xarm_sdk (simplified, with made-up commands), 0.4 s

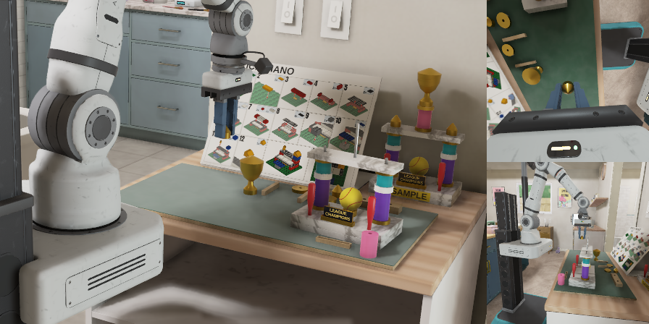R 462 -3 169, 0 1 -100, -100 -2 0, 23. Base. Camera -814 -917 568, 79 54 -28, 57 -82 5
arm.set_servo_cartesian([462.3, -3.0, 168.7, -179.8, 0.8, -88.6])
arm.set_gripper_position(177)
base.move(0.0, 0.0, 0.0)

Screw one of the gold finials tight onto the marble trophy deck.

arm.set_servo_cartesian([491.1, -104.9, 198.6, -179.2, -0.2, -56.0])
arm.set_gripper_position(132)
base.move(0.1, 0.0, 0.0)
